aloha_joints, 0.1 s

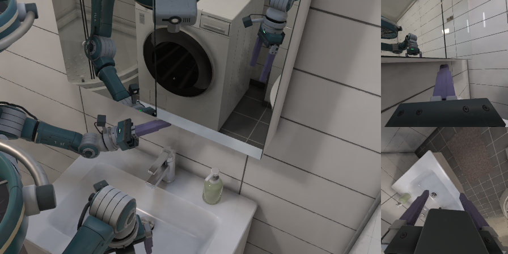R joints 83 51 -72 97 -89 93 -49, 375 -198 1185, 6 17 -98, -99 -7 -8, 80. L joints 29 18 -38 53 -142 -42 -6, 553 165 1175, 90 -21 37, -22 -97 0, 0. Torso joints 757. Camera 341 -622 1957, 24 67 -70, 95 -29 5
[0.504, 0.315, -0.658, 0.921, -2.472, -0.726, -0.100, 0.00, 1.440, 0.896, -1.261, 1.693, -1.549, 1.620, -0.861, 1.00, 0.757]

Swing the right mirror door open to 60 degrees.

[0.484, 0.322, -0.628, 0.994, -2.453, -0.675, -0.146, 0.00, 1.440, 0.896, -1.261, 1.693, -1.549, 1.620, -0.861, 1.00, 0.757]
